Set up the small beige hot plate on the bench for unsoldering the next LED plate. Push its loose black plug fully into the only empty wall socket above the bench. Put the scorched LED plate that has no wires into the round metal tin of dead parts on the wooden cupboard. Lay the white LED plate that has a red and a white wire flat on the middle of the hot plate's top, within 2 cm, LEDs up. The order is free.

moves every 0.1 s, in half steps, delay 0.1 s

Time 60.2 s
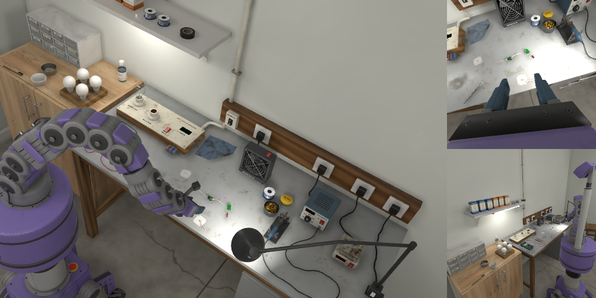C545 R518824493546572552575500434053e457729469

hold
hold
hold
R500518506500498500505
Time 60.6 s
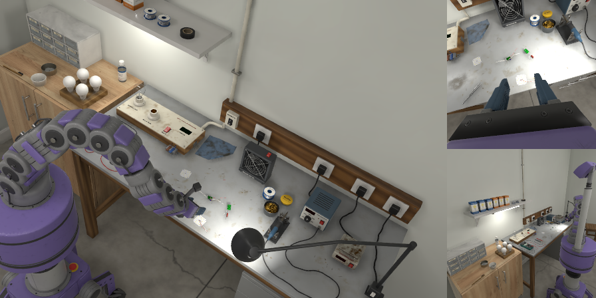C545 R518825492546572552575500434053e458729469

R502542514502496499500
R504566523502494499500
R504580526502492499500
R503580524500494497500
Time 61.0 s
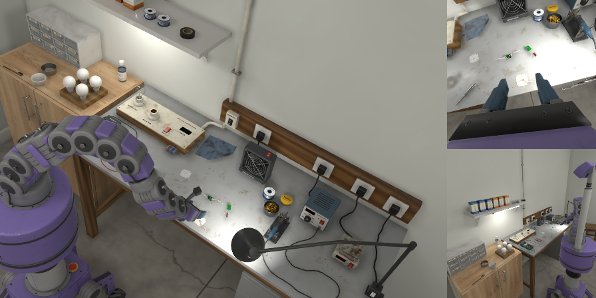C545 R519836496544572554577501437058e462736468

R502570517500496497500
R499554511502496499500
R500534506
R497516503
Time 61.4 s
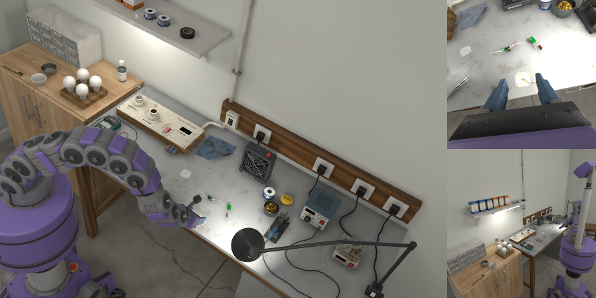C545 R520851499542571557580500440058e469752467

hold
hold
hold
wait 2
R508508512499500498497
